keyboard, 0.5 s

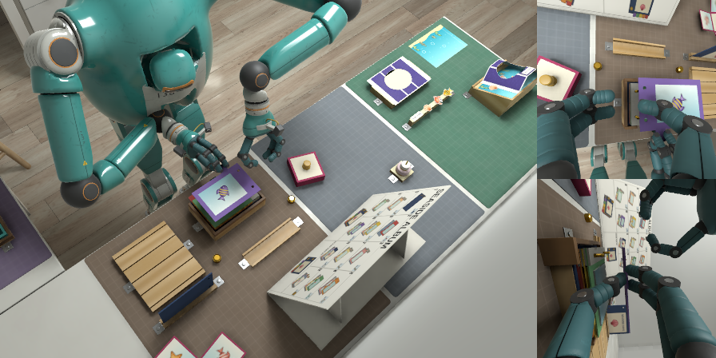R -57 1113 668, 76 -3 -64, -1 -100 3, 0, tips 0 -6 145, 12 6 147, -12 6 146. L 50 1074 661, 12 87 -48, -77 -22 -59, 28, tips 0 23 130, 12 -22 131, -12 -22 131. Base. Camera 2016, 5 87 50, 100 -6 0

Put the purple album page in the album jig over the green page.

R> a1 f8 w4 k1 l1
